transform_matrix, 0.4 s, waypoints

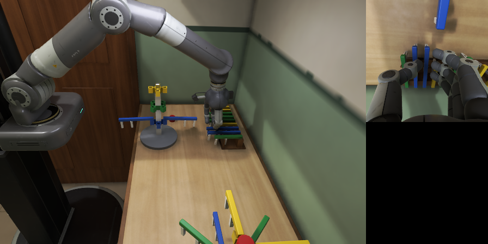R 724 101 105, 7 6 -100, -3 100 6, 19, tips 0 -22 176, 30 20 178, 0 20 178, -30 20 178. Base. Camera 514 -698 675, 7 81 -58, 100 -6 4
matrix: -0.997 -0.032 0.074 0.724 -0.027 0.998 0.061 0.101 -0.076 0.059 -0.995 0.105; gripper: 0.019; thumb: 0.000 -0.022 0.176; index: 0.030 0.020 0.178; middle: 0.000 0.020 0.178; ring: -0.030 0.020 0.178
base: 0.000 0.000 0.000

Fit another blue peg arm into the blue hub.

matrix: -0.998 0.005 0.068 0.724 0.010 0.998 0.062 0.103 -0.068 0.062 -0.996 0.101; gripper: 0.012; thumb: 0.000 -0.020 0.176; index: 0.030 0.017 0.178; middle: 0.000 0.017 0.178; ring: -0.030 0.017 0.178
